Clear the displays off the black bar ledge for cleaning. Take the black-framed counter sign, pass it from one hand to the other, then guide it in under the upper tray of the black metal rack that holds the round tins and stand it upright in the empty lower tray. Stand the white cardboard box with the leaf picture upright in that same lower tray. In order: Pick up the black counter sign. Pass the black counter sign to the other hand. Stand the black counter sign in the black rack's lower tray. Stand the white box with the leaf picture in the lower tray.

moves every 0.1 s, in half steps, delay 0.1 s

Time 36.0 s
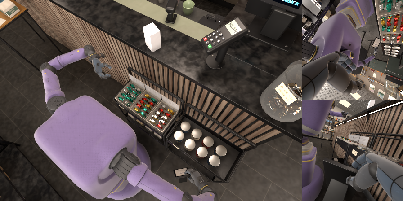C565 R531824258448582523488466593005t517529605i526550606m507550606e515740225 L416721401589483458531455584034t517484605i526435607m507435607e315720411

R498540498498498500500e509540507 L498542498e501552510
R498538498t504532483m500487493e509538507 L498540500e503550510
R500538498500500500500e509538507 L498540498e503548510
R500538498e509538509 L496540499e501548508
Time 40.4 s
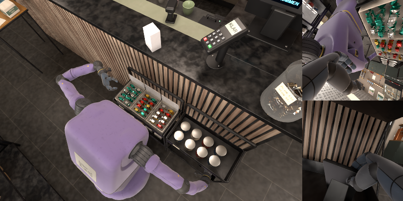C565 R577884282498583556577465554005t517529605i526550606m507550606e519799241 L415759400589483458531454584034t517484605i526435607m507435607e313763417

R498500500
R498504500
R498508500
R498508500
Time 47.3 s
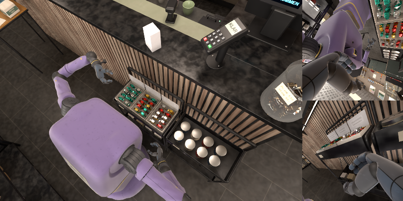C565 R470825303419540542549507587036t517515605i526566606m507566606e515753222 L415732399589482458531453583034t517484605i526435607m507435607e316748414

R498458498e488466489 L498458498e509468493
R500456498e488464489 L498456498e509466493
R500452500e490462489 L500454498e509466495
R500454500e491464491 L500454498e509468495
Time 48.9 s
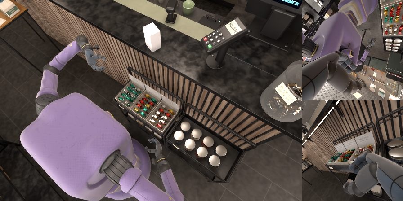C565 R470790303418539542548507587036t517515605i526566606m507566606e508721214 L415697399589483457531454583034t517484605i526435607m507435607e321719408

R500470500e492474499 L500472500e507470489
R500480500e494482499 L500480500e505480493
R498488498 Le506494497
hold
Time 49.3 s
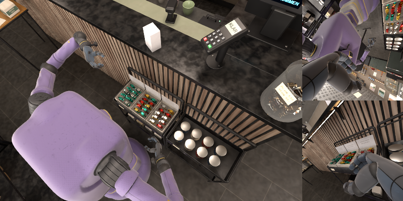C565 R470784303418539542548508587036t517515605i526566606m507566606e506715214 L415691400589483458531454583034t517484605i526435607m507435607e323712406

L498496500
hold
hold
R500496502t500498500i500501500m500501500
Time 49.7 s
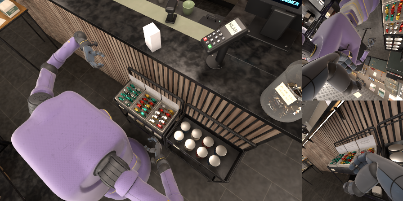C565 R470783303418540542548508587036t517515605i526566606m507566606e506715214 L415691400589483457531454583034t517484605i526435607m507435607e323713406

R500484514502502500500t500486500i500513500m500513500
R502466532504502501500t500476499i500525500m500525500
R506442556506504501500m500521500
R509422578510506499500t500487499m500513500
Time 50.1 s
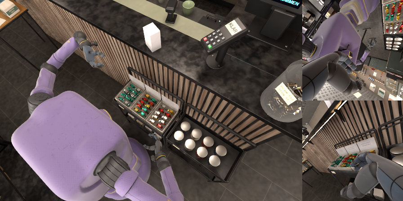C565 R470779308418538543549506587069t516498605i526583607m507583607e507715214 L415691400589483457531454583034t517484605i526435607m507435607e323712406

R510412585510508499500
R512406587510508501500
R512402587510508501500
R514400585510510499500
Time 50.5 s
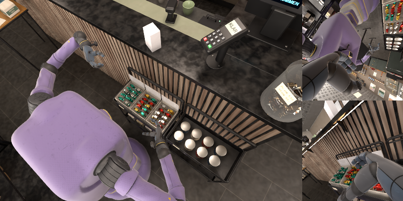C565 R473758329421535551554500584083t516490604i526591607m507591607e509717220 L415691400589483457531454583034t517484605i526435607m507435607e323712406

R513398579508510499500
R515394577508510499500
R516392576508510499500
R518394572506510499500
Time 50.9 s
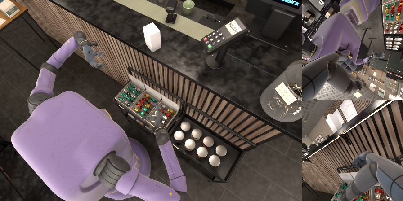C565 R475738344425532557559495580083t516490604i526591607m507591607e511720227 L415691400589483458531454583034t517484605i526435607m507435607e323712406

R520394570504512497500
R522392570504512497500e523498582
R524390569502512498500
R524392569500512498500
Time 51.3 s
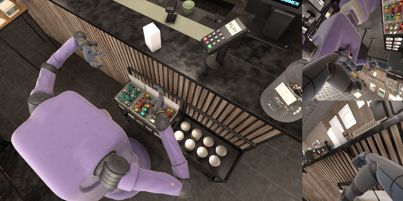C565 R480716360430532564565492575083t516490604i526591607m507591607e515722242 L415691400589483458531454583034t517484605i526435607m507435607e323712406

R526392571500512498500
R528394571498514498500
R530398573496514499500e510452602
R531400577494516499500e504440602
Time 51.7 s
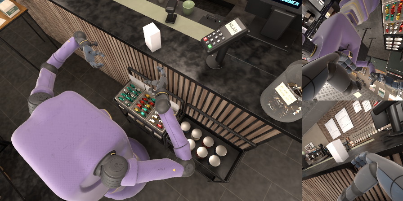C565 R486694376436534569572493569083t516490604i526591607m507591607e519717263 L415691400589483458531454583034t517484605i526435607m507435607e323712406

R533404580492518497500
R535408582490518497500
R534414584488518500500
R531420581488520500500
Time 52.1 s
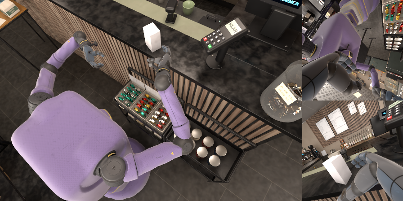C565 R493675394445540574579497561083t516490604i526591607m507591607e518703284 L415691400589483458531454583034t517484605i526435607m507435607e323712406

R525440561492516499500
R515460538494512499500
R510480517
hold
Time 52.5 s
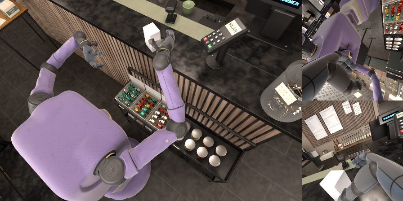C565 R497663407453545576585500553083t516490604i526591607m507591607e511689299 L415691400589483458531454583034t517484605i526435607m507435607e323712406

hold
hold
hold
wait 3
R495502505
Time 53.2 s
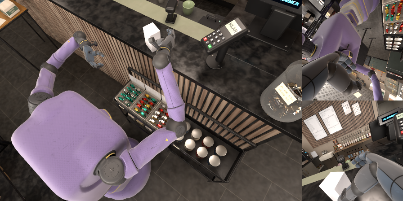C565 R498663407453545576585500552083t516490604i526591607m507591607e511689300 L415691400589483458531454583034t517484605i526435607m507435607e323712406

R488508518
R476516534500502500500e481500527
R468522547e473500536
R467526551e467504541
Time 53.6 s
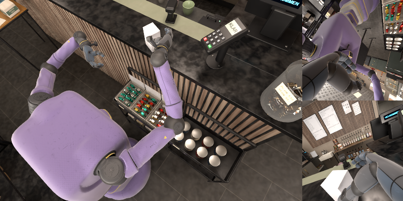C565 R494666412454545576586500552083t516490604i526591607m507591607e509689303 L415691400589483458531454583034t517484605i526435607m507435607e323712406

R469528551e465506539
R475522538
R483514523
R493506509
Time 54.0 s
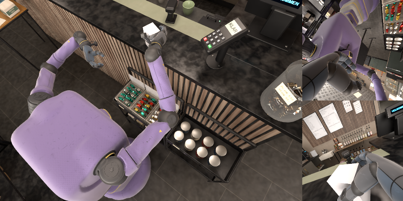C565 R488672422454545576586500552083t516490604i526591607m507591607e502689311 L415691400589483457531454583034t517484605i526435607m507435607e323712406

hold
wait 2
Rt500503501i500495500m500495500
hold
Rt500499500
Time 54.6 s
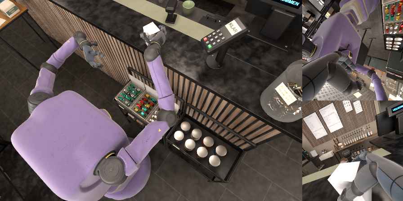C565 R488672423454545577586500551083t517490605i526590607m507590607e501690312 L415691400589483458531454583034t517484605i526435607m507435607e323712406

Ri500495500m500495500
Ri500495500m500495500
Ri500495500m500495500
Ri500495500m500495500
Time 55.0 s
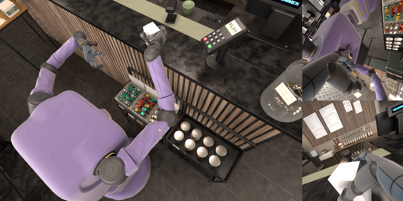C565 R488672423454545577586500551078t517490604i526583607m507583607e501690312 L415691400589483458531454583034t517484605i526435607m507435607e323712406

Ri500495500m500495500
Ri500495500m500495500
Ri500495500m500495500
Ri500495500m500495500
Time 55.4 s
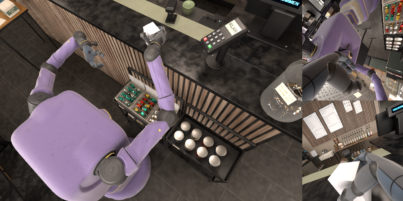C565 R488672423454545577586500551072t516489604i526577607m507577607e501690312 L415691400589483458531454583034t517484605i526435607m507435607e323712406

Ri500495500m500501500
Rt500510503i500498500m500499500
Rt500516504i500494500m500498500
Rt501520504i500490499m500495500
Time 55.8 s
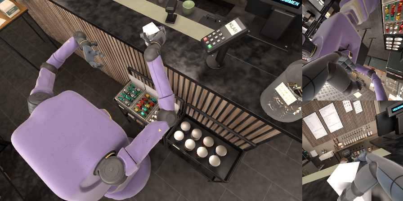C565 R488672423454545577586500551069t516490605i526575607m507575607e501690312 L415691400589483458531454583034t517484605i526435607m507435607e323712406

Rt500514502i500488498m500493499
Rt500510501i500486498m500492499
hold
R497498496
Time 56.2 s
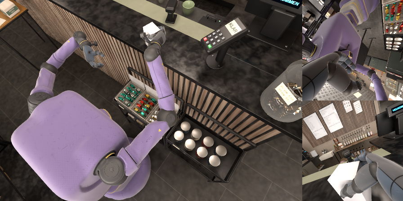C565 R488672423454545577586500551057t517503607i526575607m507575607e501690312 L415691400589483458531454583034t517484605i526435607m507435607e323712406

hold
R497498496500500500500
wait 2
R502490498
R504482497
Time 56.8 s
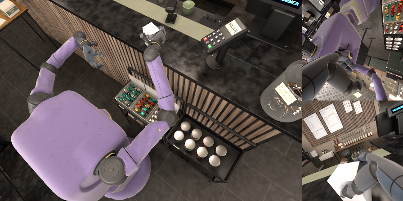C565 R488672423454545577586500551057t516502607i526574607m507574607e501690312 L415691400589483458531454583034t517484605i526435607m507435607e323712406

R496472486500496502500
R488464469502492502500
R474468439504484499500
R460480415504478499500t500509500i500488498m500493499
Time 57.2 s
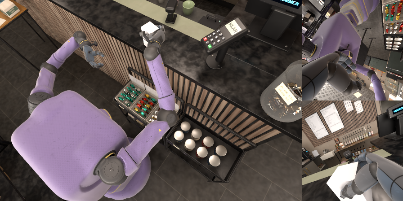C565 R487668421452544576584500554056t516501607i526573607m507573607e502688311 L415691400589483457531454583034t517484605i526435607m507435607e323712406

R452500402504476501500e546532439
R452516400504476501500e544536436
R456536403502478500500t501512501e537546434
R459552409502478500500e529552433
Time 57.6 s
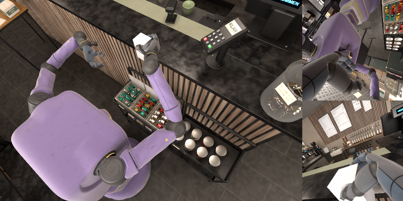C565 R478668402440542568575498566056t515499606i526570606m507570606e511694299 L415691400589483457531454583034t517484605i526435607m507435607e323712406

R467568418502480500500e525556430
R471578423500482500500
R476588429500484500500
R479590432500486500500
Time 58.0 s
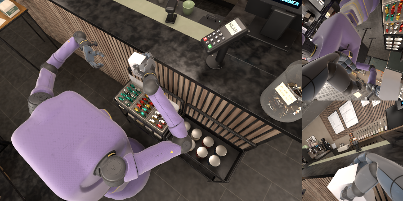C565 R470682384432542560565497576055t516499606i526570606m507570606e517706284 L415691400589483457531454583034t517484605i526435607m507435607e323712406

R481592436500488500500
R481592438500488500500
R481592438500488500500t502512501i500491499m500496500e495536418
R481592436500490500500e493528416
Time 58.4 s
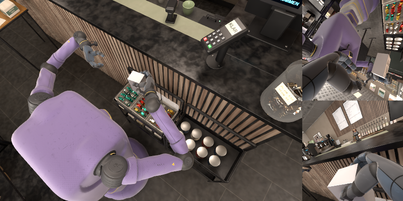C565 R466704368426541553557497582055t516499606i526570606m507570606e518719263 L415691400589483457531454583034t517484605i526435607m507435607e323712406

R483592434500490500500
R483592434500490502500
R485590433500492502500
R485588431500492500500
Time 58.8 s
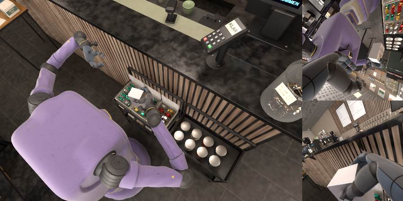C565 R463722356423541548552497586055t516499606i526570607m507571607e516723249 L415691400589483457531454583034t517484605i526435607m507435607e323712406

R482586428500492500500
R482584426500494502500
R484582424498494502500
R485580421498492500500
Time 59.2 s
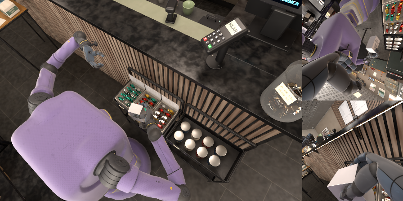C565 R460741341420540545548497588055t516499606i526570607m507571607e511724232 L415691400589483457531454583034t517484605i526435607m507435607e323712406

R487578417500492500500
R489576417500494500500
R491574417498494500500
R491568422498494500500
